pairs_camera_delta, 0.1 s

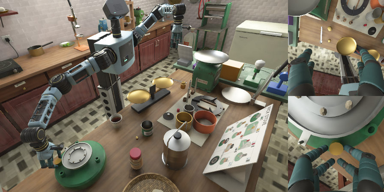R -468 343 799, 6 79 61, 9 61 -79, 37, tips 19 -26 131, 19 27 131, -19 10 127, -19 -10 127. L 239 -388 1130, 5 79 61, -39 58 -71, 112, tips 19 66 131, 19 -66 131, -19 -66 131, -19 66 131. Base. Camera 815, -5 -79 -61

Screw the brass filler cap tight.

R: position x=+6 y=+7 z=-9 rotation rx=-1.9 ry=-30.4 rz=-23.5 grip=-7 thumb thumb_x=+0 thumb_y=+4 thumb_z=+1 index index_x=+0 index_y=-5 index_z=+0 middle middle_x=+0 middle_y=+8 middle_z=+4 ring ring_x=+0 ring_y=-8 ring_z=+4 | L: position x=+0 y=+0 z=+0 rotation rx=+0.0 ry=-0.1 rz=+0.1 | base forward=+0 left=+0 turn_left=+0.0
